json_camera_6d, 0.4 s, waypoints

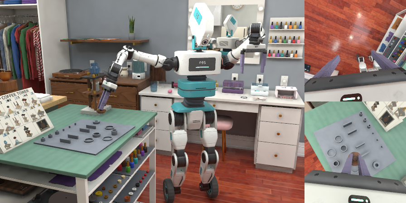R -321 36 1804, -38 93 1, -50 -21 84, 21. L 624 -190 1818, 0 97 25, -98 5 -19, 128. Base. Camera 654, 0 -97 -25
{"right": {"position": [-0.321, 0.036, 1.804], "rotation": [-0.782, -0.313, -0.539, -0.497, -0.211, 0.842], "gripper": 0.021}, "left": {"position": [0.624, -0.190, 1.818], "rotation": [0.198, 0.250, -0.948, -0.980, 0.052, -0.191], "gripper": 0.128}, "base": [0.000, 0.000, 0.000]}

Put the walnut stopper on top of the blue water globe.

{"right": {"position": [-0.351, -0.087, 1.887], "rotation": [-0.895, -0.393, -0.213, -0.119, -0.250, 0.961], "gripper": 0.015}, "left": {"position": [0.624, -0.191, 1.818], "rotation": [0.197, 0.248, -0.948, -0.980, 0.052, -0.190], "gripper": 0.128}, "base": [0.000, 0.000, 0.000]}
